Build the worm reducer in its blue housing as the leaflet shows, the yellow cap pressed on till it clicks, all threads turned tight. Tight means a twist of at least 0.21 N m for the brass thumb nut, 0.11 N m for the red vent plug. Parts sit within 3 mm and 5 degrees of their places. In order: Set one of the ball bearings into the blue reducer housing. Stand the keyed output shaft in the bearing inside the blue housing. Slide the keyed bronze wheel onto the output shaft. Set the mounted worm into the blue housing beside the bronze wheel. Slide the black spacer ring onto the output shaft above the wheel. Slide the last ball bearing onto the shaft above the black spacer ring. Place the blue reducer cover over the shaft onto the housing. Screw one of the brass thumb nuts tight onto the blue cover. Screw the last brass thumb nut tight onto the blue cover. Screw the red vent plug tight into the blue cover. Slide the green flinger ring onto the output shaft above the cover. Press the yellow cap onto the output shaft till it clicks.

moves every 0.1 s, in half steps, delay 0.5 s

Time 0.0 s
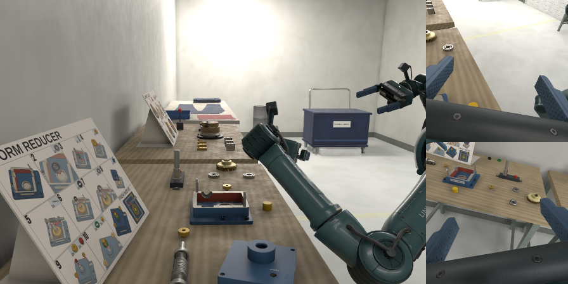C511 R629526561406529484474463589110e722571587 L545551481539528588588516455110e569578391

hold
R500496500 L500496500
R500486500e500486500 L500486500e500486500
R500470500e500472500 L500470500e500470500
R500456500e500456500 L500456500e500458500
R500448500e502446504 L500448500e497452501
R500448500e502446504 L500450500e497452501
R500452500e501450503 L500452500e498454499
R500460500e500460500 L500458500e500458500
R500462500e498462499 L500460500e500460500
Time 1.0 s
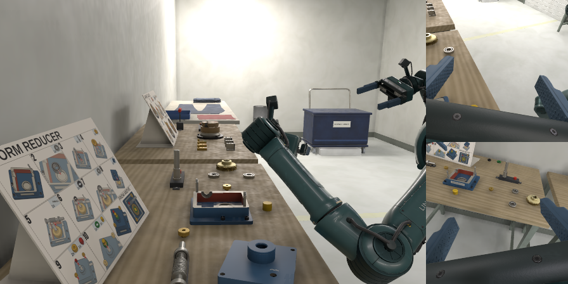C511 R629521561406529484474463589110e722567587 L545546481539528588588516455110e569574391

R500462500e498462499 L500462500e502462501
R500458500e500458500 L500460500e500460500
R500458500e500458500 L500460500e500458500
R500460500e500460500 L500460500e501458498
R500462500e498462499 L500460500e500460500
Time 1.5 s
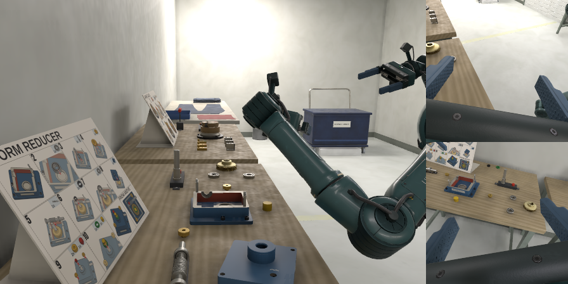C511 R629509561406529484474463589110e722554588 L545533481539528588588516455110e568562391

R500468500e498472496 L500468500e503464499
R500480500e497484493 L500480500e506474499
hold
hold
hold
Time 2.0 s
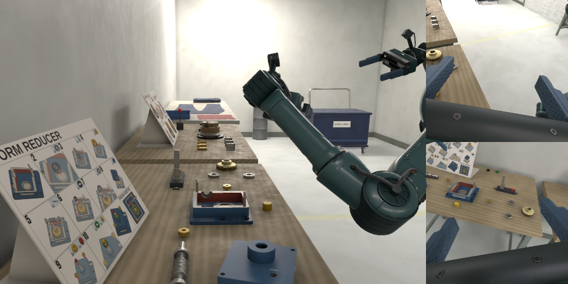C511 R629498561406529484474463589110e722543588 L545523481539528588588516455110e569552391

hold
hold
B502499504
B509497515
B520494530
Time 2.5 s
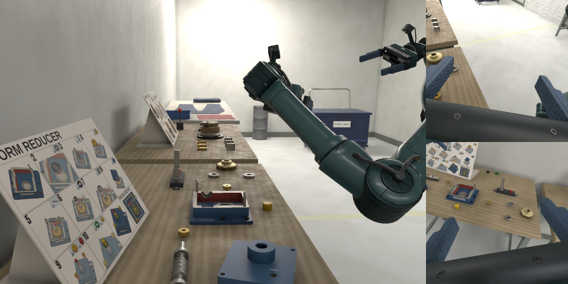C511 R629495561406529484474463589110e722540587 L545520481539528588588516455110e569546391

B531492546
B538490558
B544489568
B547488572
B547488572
B544488568
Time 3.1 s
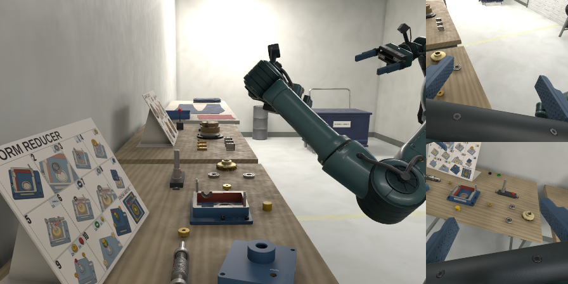C511 R623494562406528480470462588110e714539592 L543519478536528589590516459110e570546390

B539490560
B532492549
B522494535
B511497519
hold
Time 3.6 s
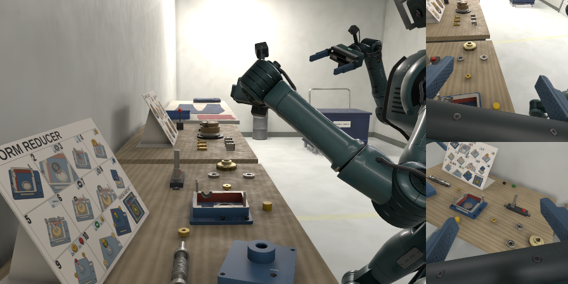C511 R586495566414529458450463578110e668539617 L528520465513528595597516482110e576546386

hold
hold
hold
hold
hold
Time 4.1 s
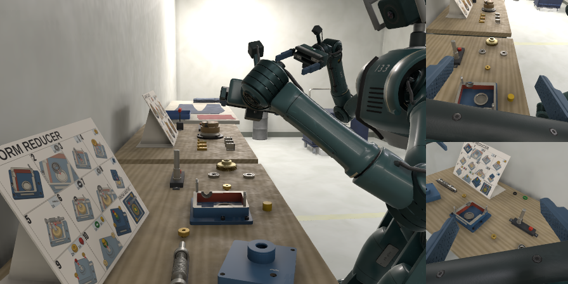C511 R561495563422529445438463569110e635539626 L520520455498528596599516497110e581546383

R483522504500500496460
R466548510500500488460
R451572515502500482460
R442584518502500478466
R436590520502500478500
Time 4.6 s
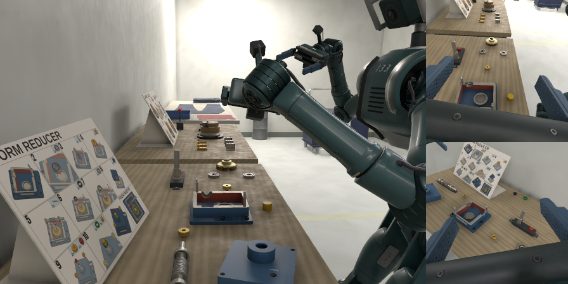C511 R562494562421529445438463569110e635539626 L521519454498528596599516497110e581546383

R435592519502502478500
R435594519505502477500
R436592520505502477500
R436592520504502479500
R438592521504502479500
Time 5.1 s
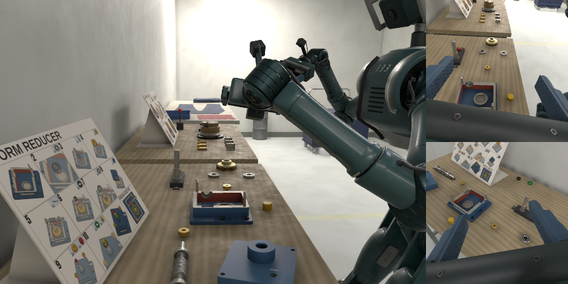C511 R551510566426539445433471569078e635542625 L521519454498528596599516497110e581546383

R436592520505504477500
R436590520505504477500
R437590518505504480500e447524472
R439592519505504480500e447524468
R440594517506506478500
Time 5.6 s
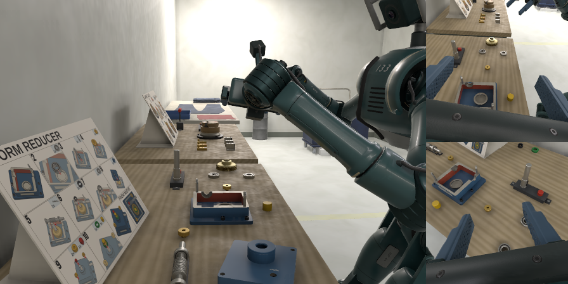C511 R534534570435555447430483569066e629545623 L520519454498528596599516497110e581546383

R438592516508506479500
R441592516509506482500
R445590513507506485500
R456576506504504490500
R468556502
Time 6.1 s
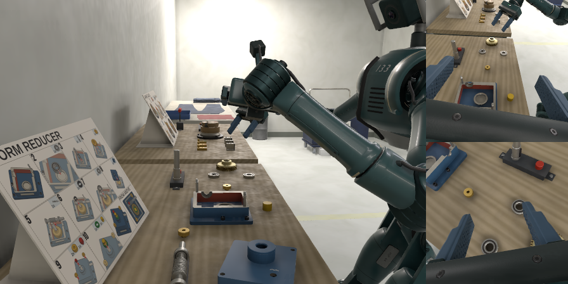C511 R517558575446569451429494570066e616550616 L520519454498528596599516497110e581546383

R483530501
hold
hold
R500500500
R498502499
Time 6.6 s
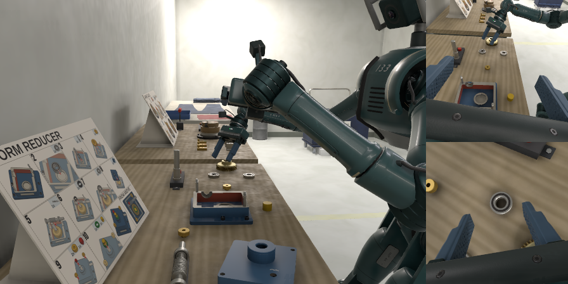C511 R503580578455578457431500573066e603553608 L520520454498528596599516497110e581546383

R494510491
R488520485
R483528482
R481532481502500501486
R483530482
R486526484500500500500
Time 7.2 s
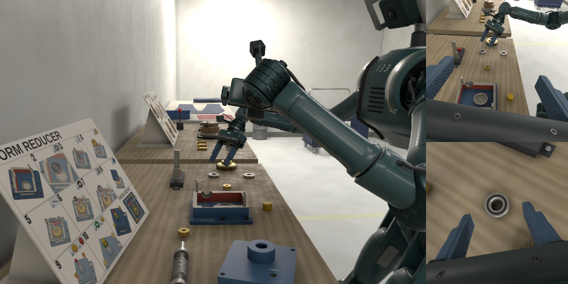C511 R502583578454578457432500573066e601554606 L520519454498528596599516497110e581546383

R489516491
R494508494
hold
R500502500
R500502500500500500460
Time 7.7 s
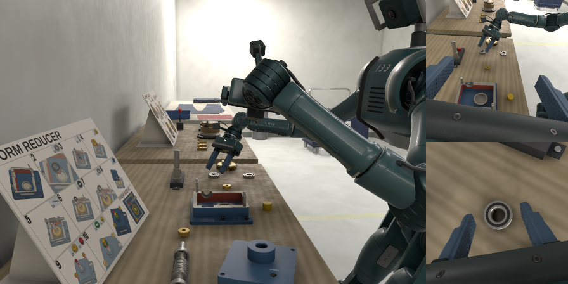C511 R498590574454578457432500573056e598555602 L520519454498528596599516497110e581546383

R500500500500500500460
R500500500500500500460
R500500500500500500490
R500498500500500500490
R501488491500500500490
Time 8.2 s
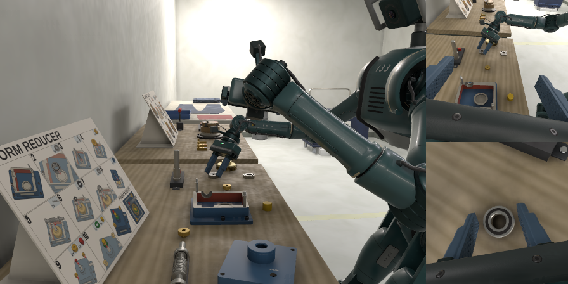C511 R496592572454578457432500573052e597556600 L521519454498528596599516497110e581546383

R503474480
R506468452
R508466423
R508470402e490514475
R510470396e484514469
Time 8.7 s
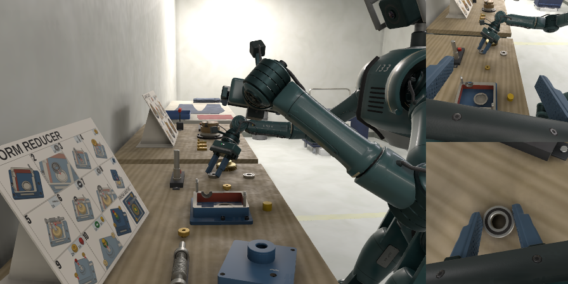C511 R496592572454578457432500573041e597556600 L520519454498528596599516497110e581546383

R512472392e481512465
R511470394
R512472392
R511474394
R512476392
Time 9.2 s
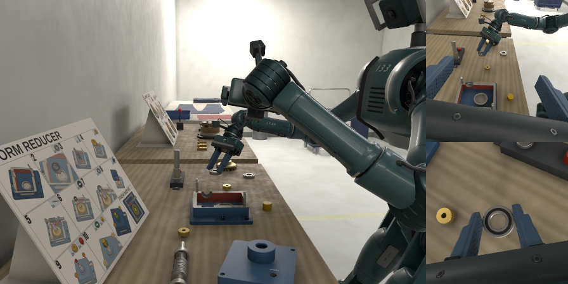C511 R498585555454578457432500573041e595557598 L520519454498528596599516497110e581546383

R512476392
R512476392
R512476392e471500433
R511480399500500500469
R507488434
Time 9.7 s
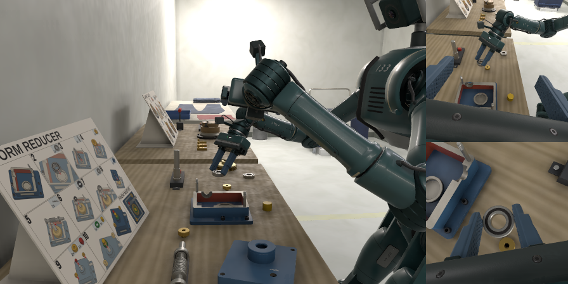C511 R502578527454578457432500573041e589559588 L520519454498528596599516497110e581546383

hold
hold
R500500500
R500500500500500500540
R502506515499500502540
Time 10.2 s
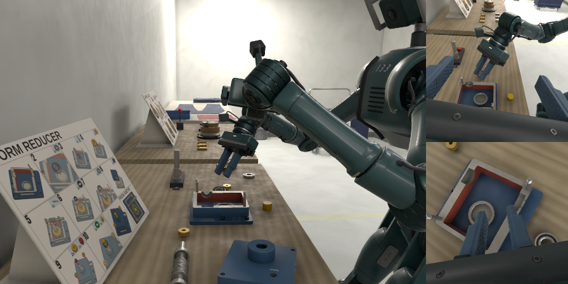C511 R505572500454578457432500573022e581558572 L520520454498528596599516497110e581546383

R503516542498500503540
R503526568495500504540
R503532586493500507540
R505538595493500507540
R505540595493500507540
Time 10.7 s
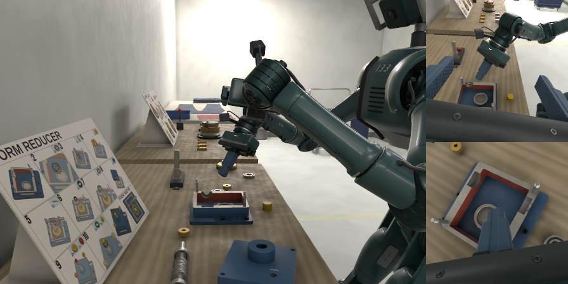C511 R505572499454578457432500573000e580558570 L520519454498528596599516497110e581546383

R503536579494498506538
R501532557495500504500
R499522532
R499510513
hold
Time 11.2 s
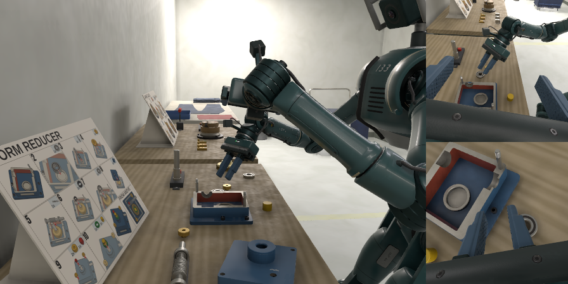C511 R506579519450573454432500573033e590562583 L520519454498528596599516497110e581546383

hold
R490514489
R481528481500498500486
R476534478
R479532480
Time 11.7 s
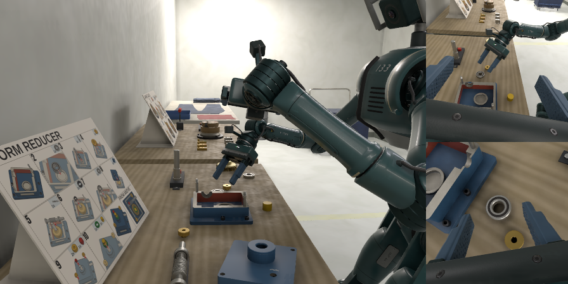C511 R506585529448570452432500573066e598564591 L520519454498528596599516497110e581546383

R485520486
R493510493
hold
hold
R500500500501500498460
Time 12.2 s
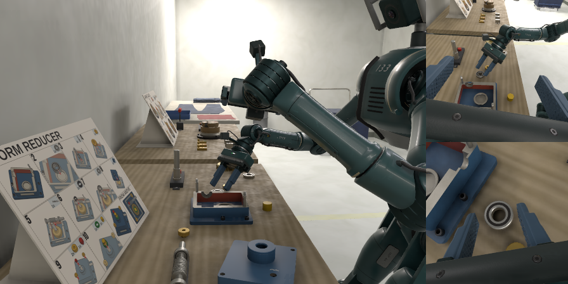C511 R502590526449570451431500573052e596565588 L520519454498528596599516497110e581546383

R500500500501500498460
R500500500500500500460
R500500500500500500490
R500496500500500500490e501504494
R500480493500500500490
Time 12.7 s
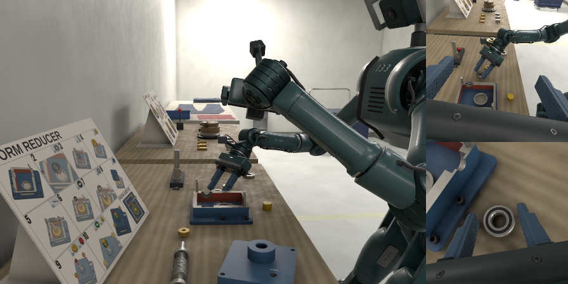C511 R501592524449571451431500573051e595565585 L520519454498528596599516497110e581546383

R503460480
R506438456
R509430435
R511430417
R513440410
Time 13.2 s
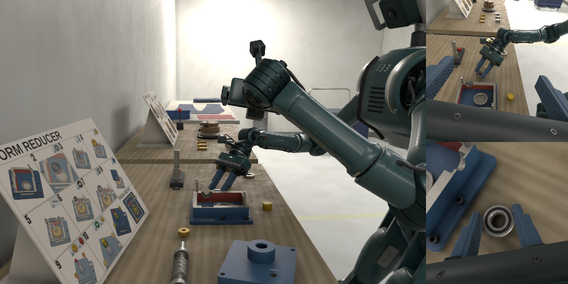C511 R500592524449571452431500573041e595565585 L520519454498528596599516497110e581546383

R516450402
R516462402
R514482420
R509498442499500502500
R504504470
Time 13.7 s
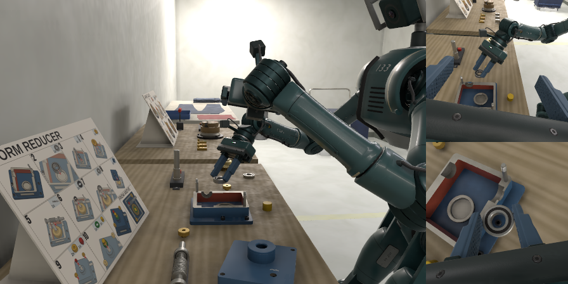C511 R503576509449571452431500573041e589563580 L520519454498528596599516497110e581546383

hold
R500500500
hold
R500502500
R500516504
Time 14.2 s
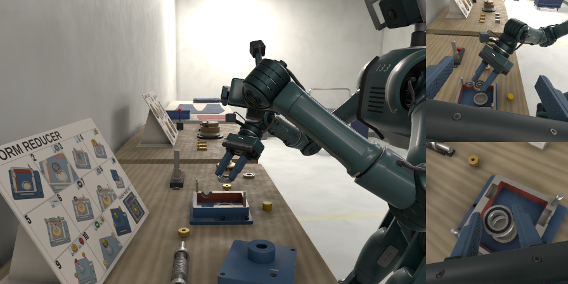C511 R506570489449571451431500573041e582561567 L520519454498528596599516497110e581546383

R500534507
R501552506e520522498
R501560503
R500558500
R500552500
R500538500
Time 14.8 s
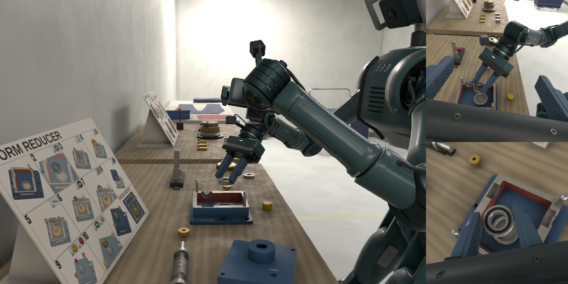C511 R506573489449571451431500573041e583561566 L520519454498528596599516497110e581546383

R502524501
R500516500
R500514500
R501508498
hold
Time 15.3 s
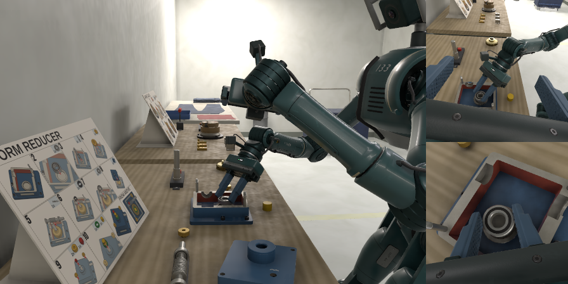C511 R506587489449571451431500573041e587566566 L520519454498528596599516497110e581546383

R501506498501500498500
hold
R500500500500500500500
hold
hold
hold
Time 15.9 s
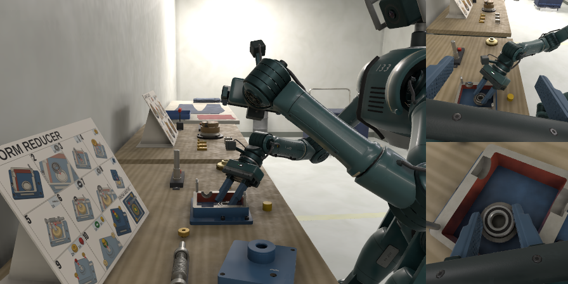C511 R506590490448570451431500573041e589567566 L521519454498528596599516497110e581546383

R500500500500500500514
hold
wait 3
R507490507
R516476517
R523468524
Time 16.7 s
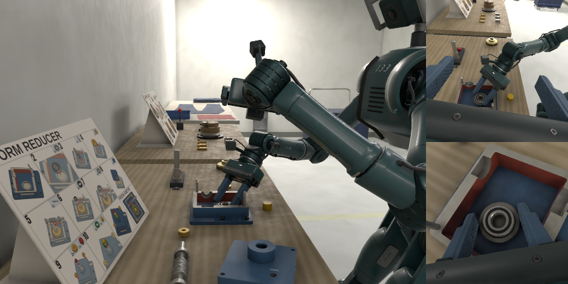C511 R506590490448570451431500573055e589567566 L520519454498528596599516497110e581546383

R525466525500500500493
R513468532
R494470544499500502500
R476470563
R465468577497500501500
R457466586496500502500
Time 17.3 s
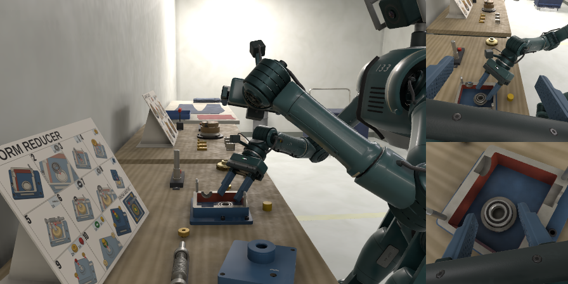C511 R510585493448570451431500573055e590567569 L521519454498528596599516497110e581546383

R455466589
R452466590498500503500
R452466590498502503500
R453468588498502503500
R453468588498500503500
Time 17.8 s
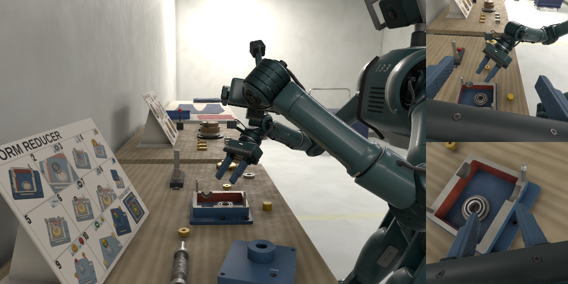C511 R505576508447569450431500573048e590564579 L520519454498528596599516497110e581546383

R451470587496500502500
R450470589496502502500e485472512
R452472586498502503500
R453474584498500503500
R459480571
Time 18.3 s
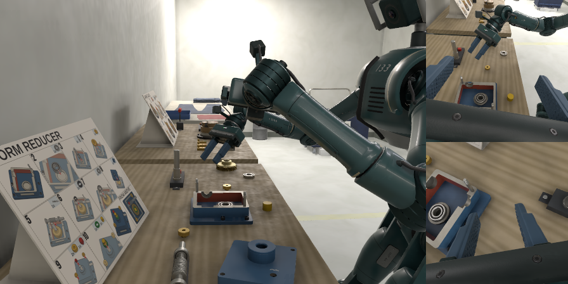C511 R493568531445566449432500573048e588556589 L521519454498528596599516497110e581546383

R471490548
R483496525
hold
hold
hold
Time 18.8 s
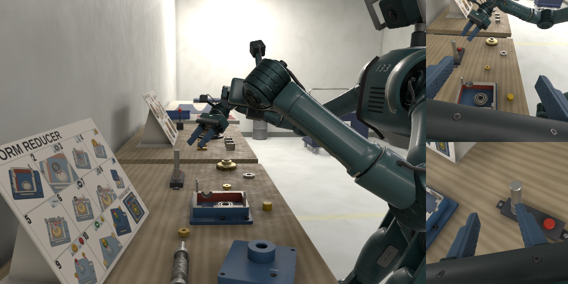C511 R480560554443563447432500573048e584548593 L521519454498528596599516497110e581546383

R488512493
R477522484
R469528474
R467530473
R470534472
R470532472499502502482
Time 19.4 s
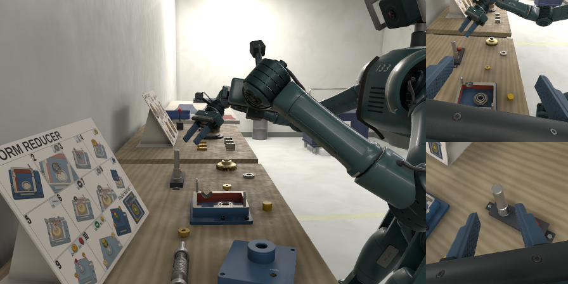C511 R477559559443563447432500573048e581544593 L521519454498528596599516497110e581546383

R472530476
R478526479
R485516486
R493506493
R497502498
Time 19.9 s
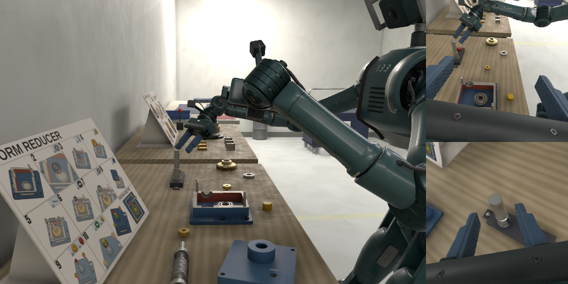C511 R470566553443563447432500573048e576542585 L520519454498528596599516497110e581546383

hold
hold
R500500500500500500470
hold
hold
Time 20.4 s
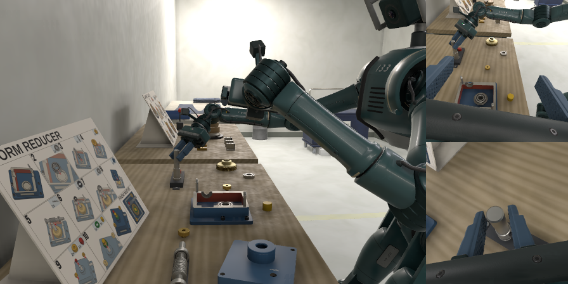C511 R465572548442563447432500574030e572540578 L520519454498528596599516497110e581546383

hold
R500496500
R500478500
R501454498
R512442484
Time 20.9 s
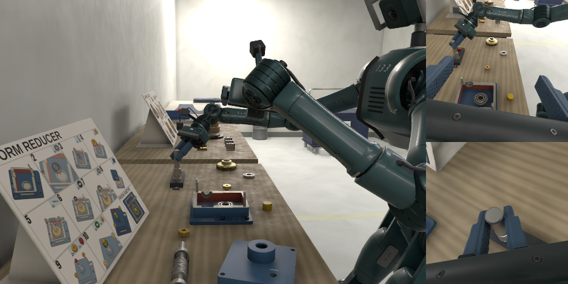C511 R465572548442563447433500574019e572540577 L520519454498528596599516497110e581546383

R525446464
R540460442
R548468426e521534508
R555476419e519536500
R557480415
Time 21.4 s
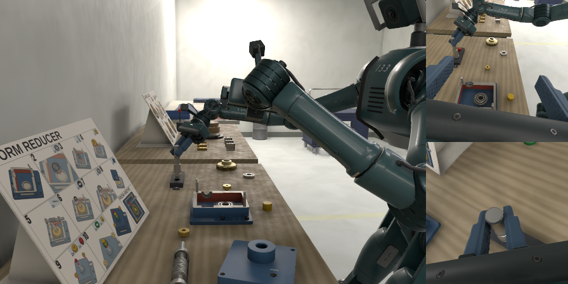C511 R465566548443563447433500574019e572539579 L520520454498528596599516497110e581546383

R557486415
R557488415
R557490415
R558494413
R557498415
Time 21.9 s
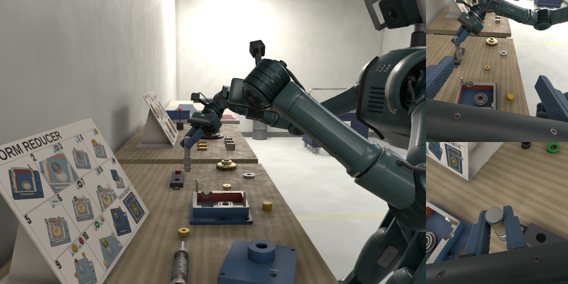C511 R477557531442563448433500574019e576545582 L520519454498528596599516497110e581546383

R558500416
R556506420
R552514422
R541524441
R527526463
